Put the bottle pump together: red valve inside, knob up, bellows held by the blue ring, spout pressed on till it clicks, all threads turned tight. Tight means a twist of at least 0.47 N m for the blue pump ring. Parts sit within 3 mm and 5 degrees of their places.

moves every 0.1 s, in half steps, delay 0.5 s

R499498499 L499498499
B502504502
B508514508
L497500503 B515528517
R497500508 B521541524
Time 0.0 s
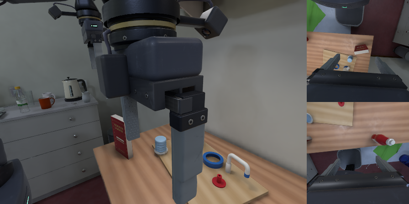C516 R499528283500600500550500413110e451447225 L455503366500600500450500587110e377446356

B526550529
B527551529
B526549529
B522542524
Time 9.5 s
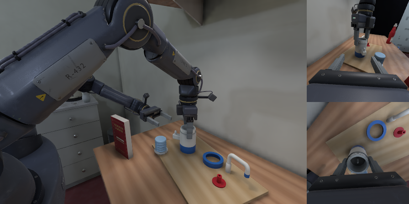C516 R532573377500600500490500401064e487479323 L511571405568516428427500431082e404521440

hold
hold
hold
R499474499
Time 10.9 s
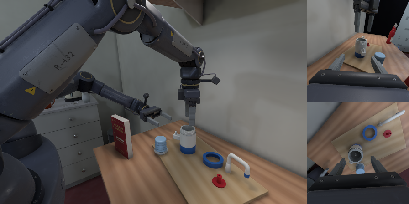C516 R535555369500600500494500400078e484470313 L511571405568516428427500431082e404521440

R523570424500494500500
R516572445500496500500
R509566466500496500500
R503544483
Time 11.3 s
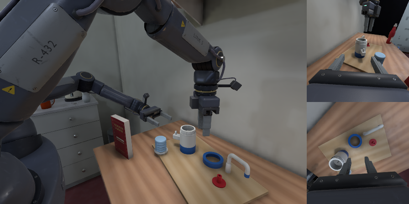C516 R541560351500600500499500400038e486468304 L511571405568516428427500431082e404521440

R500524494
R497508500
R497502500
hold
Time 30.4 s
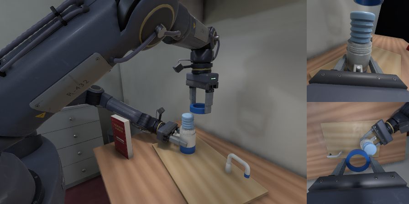C516 R539543369500600500456500590070e495480303 L535580375582515444444500417064e419538429

R497508500e508512500
R497504497500500500500
R499500499
R499498499
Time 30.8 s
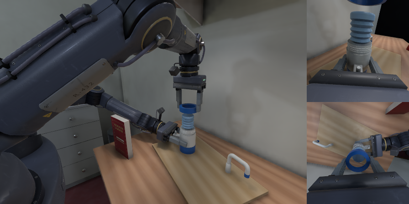C516 R532547376500600500423500564070e495481307 L535580375582515444444500417064e419538429

hold
hold
R497512500
R496524501
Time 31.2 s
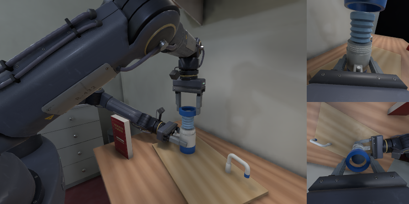C516 R532549376500600500422500563070e496483307 L535580375582515444444500417064e419538429

R497530500
R497528500
R497534500
R497538500
R499542499
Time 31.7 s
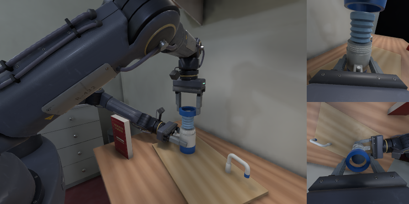C516 R532550377500600500422500563070e496483307 L535580375582515444444500417064e419538429

R499540499
R499532499
R499522499500506500500
R497512500500544500500
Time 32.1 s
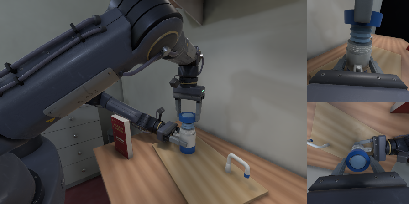C516 R532557377500600500422500563070e498485307 L535580375582515444444500417064e419538429

R497504500501584499500
R499502499500604500500
R499502499500606500500
R499502499500610500500
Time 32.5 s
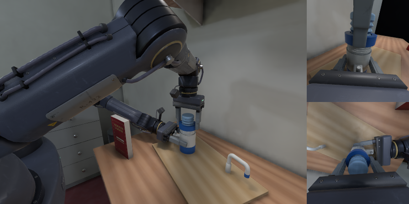C516 R532566377500600500422500563070e499488308 L535580375582515444444500417064e419538429

R499502499500610500500
R499502499500610500500
R499502499500608500500e491494511
R499502499500608500500
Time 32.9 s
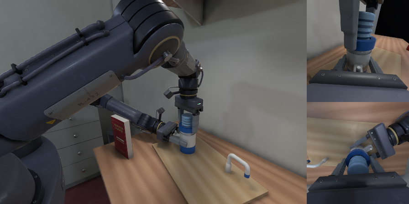C516 R532567377500600500461500592070e498487309 L535580375582515444444500417064e419538429

R497502497500610500500
R497502497500610500500
R499502499499610499500
R499502499499608499500
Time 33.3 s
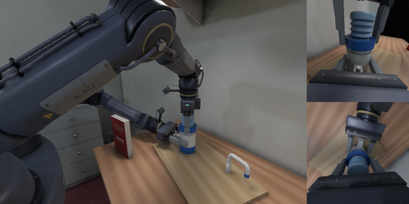C516 R532567377499600500538500592070e495484312 L535580375582515444444500417064e419538429

R497502497500608500500
R497502497500610500500
R497502497499610499500
R497502497499612499500
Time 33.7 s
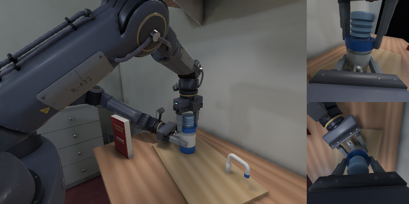C516 R532567377500600501592500538070e493481314 L535580375582515444444500417064e419538429

R497502497500610500500
R497502497500610500500e489498517
R497502497499612501500
R497502497499610501500
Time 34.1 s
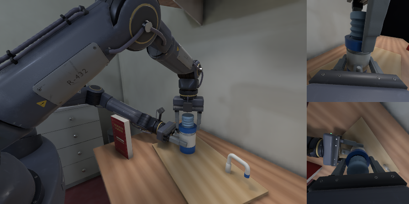C516 R532567377500600501593500463070e490479317 L535580375582515444444500417064e419538429

R497502497500610500500
R497502497499608499500
R497502497499610501500
R497502497499610501500
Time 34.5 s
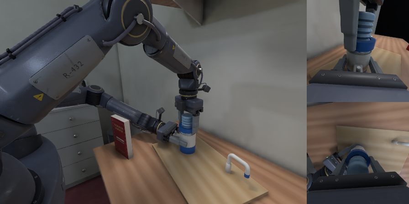C516 R532567377500600501539501408070e486477320 L535580375582515444444500417064e419538429

R497502497500610500500
R497502497500610500500
R497502497499610501500
R499502499499608501500
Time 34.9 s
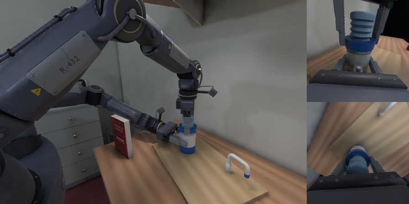C516 R532567377500600500454500411070e482476326 L535580375582515444444500417064e419538429

R496502499500608500500
R496502499500612500500
R497500497500604500500
R499500499500566500500
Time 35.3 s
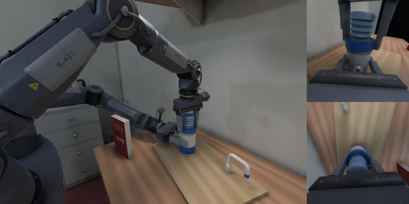C516 R532568377500600500408500461070e479475329 L535580375582515444444500417064e419538429

R499500499500524500500
hold
hold
R499500499500502500510
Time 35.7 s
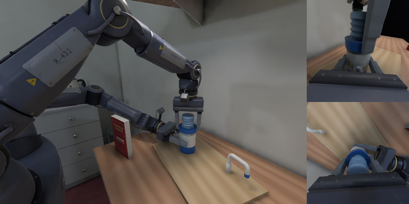C516 R532568377500600500407500538070e475476334 L535580375582515444444500417064e419538429

R499500499500502500509
R499500499500500500500
hold
hold
R497498500
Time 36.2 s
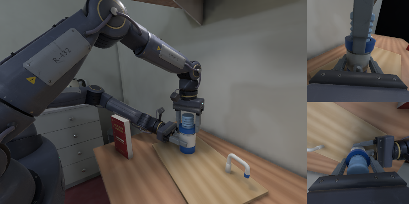C516 R532568377500600500422500563070e473476336 L535580375582515444444500417064e419538429

R497498500500476500500
R497498500500434500500
R499498499500404500500e524500476
R499498499500394500500
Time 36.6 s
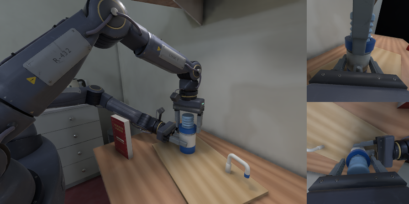C516 R532568377500600500422500563080e473476336 L535580375582515444444500417064e419538429

R499498499500392500500
R499498499500392500500
R499498499500392500500
R497498497500394500500
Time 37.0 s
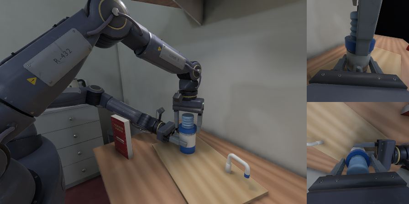C516 R532568377500600500411500545079e474476335 L535580375582515444444500417064e419538429

R497498497500394500500
R499498499500392500500
R499498499500392500500
R499498501500392500500
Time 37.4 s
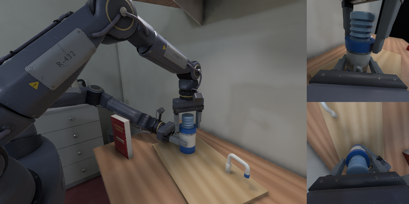C516 R532568377500600500405500469079e479476329 L534580375582515444444500417064e419538429

R497498500500392500500
R499500499500392500500
R499498499500392500500
R499498499500394500500
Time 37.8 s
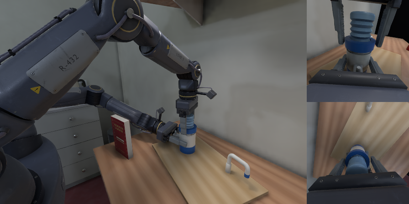C516 R532568376500600500454500411079e482476325 L534580375582515444444500417064e419538429

R497498500500392500500
R497500500500392500500
R499498499500392500500
R499498499500390500500
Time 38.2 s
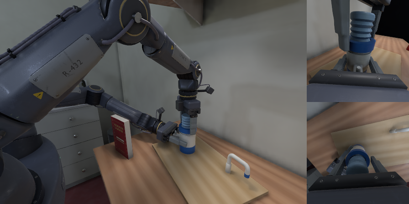C516 R532568377500600500531500405079e486477321 L534580375582515444444500417064e419538429

R499498499500392500500
R497500500500394500500
R497498500500394500500
R497498500500394500500e518520487
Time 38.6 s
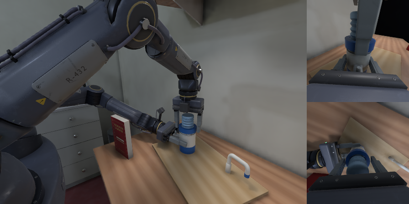C516 R532568377500600500588500453079e489479318 L534580375582515444444500417064e419538429

R499498499500392500500
R499500499500390500500
R497498500500392500500
R496498499500392500500
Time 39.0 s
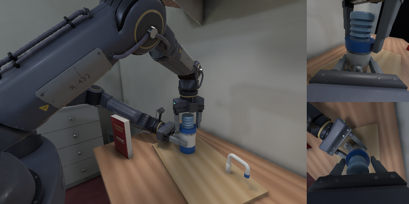C516 R532568377500600500595500531079e492481314 L534580375582515444444500417064e419538429

R499498499501390499500
R499500499501392499500
R497498500500392500500
R499498499500392500500
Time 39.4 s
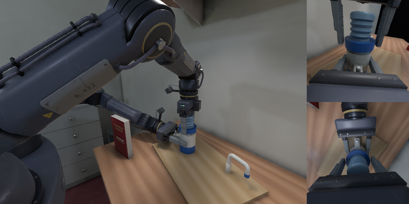C516 R532568377499600500546500589079e496484311 L534580375582515444444500417064e419538429

R499498499500414500500
R497498497500456500500
R497498500
hold
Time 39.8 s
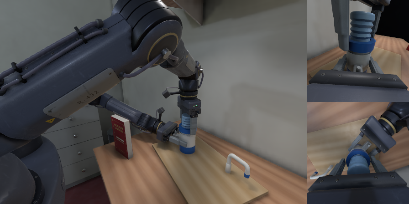C516 R532568377500600500470500595079e498487309 L534580375582515444444500417064e419538429

R497500500500502500485
hold
hold
R499498499
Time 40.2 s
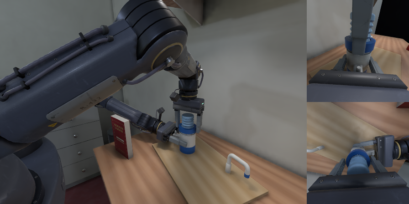C516 R532568377500600500422500563079e499489308 L534580375582515444444500417064e419538429

hold
hold
hold
hold
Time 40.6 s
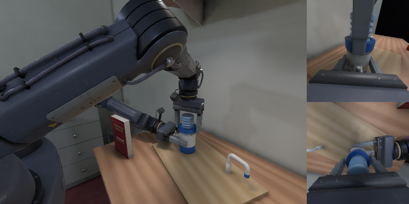C516 R532568377500600500422500563078e499489308 L534580375582515444444500417064e419538429

R499498499500544500500e500502503
R499498499500588500500
R499498499499610499500
R499498499499608499500
R499498499499608499500
R499498499500608500500
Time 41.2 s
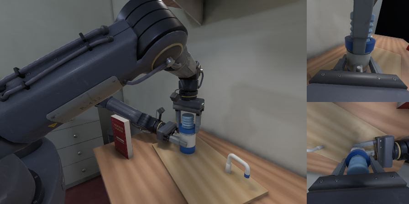C516 R532568377499600500422500563070e500489308 L535580375582515444444500417064e419538429

R499498499499610499500
R499498499499608499500 L497498500
R499498499499612499500e490494513
R499498499499610499500
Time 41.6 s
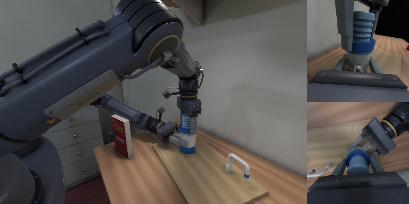C516 R532568377499600500482500598070e498487310 L535580375582515444444500417064e419538429

R499498499499608499500
R499498499500608500500
R497498497500608500500
R497498497499612499500
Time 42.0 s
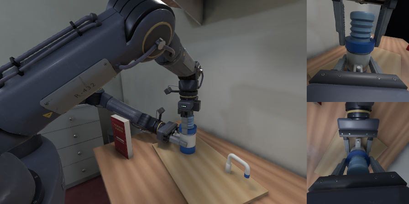C516 R532568377499600500557500582070e495483312 L535580375582515444443500417064e419538429

R499498499497610500500
R499498499500608500500
R499498499500610500500
R497498497500608500500
